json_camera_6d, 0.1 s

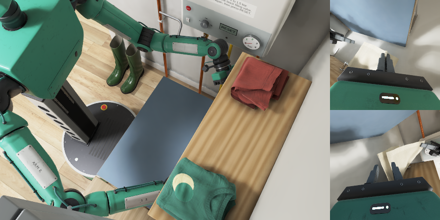R 217 202 1105, 86 -40 30, -46 -88 14, 38. L 285 -58 1189, 36 91 21, 78 -41 46, 3. Base. Camera 2142, -6 -40 -91
{"right": {"position": [0.217, 0.202, 1.105], "rotation": [-0.206, 0.258, 0.944, -0.458, -0.878, 0.140], "gripper": 0.038}, "left": {"position": [0.285, -0.058, 1.189], "rotation": [-0.508, 0.001, 0.861, 0.784, -0.414, 0.463], "gripper": 0.003}, "base": [0.000, 0.000, 0.000]}

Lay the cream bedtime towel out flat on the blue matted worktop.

{"right": {"position": [0.228, 0.189, 1.110], "rotation": [-0.210, 0.255, 0.944, -0.488, -0.864, 0.125], "gripper": 0.042}, "left": {"position": [0.286, -0.058, 1.190], "rotation": [-0.510, 0.002, 0.860, 0.783, -0.413, 0.466], "gripper": 0.002}, "base": [0.000, 0.000, 0.000]}
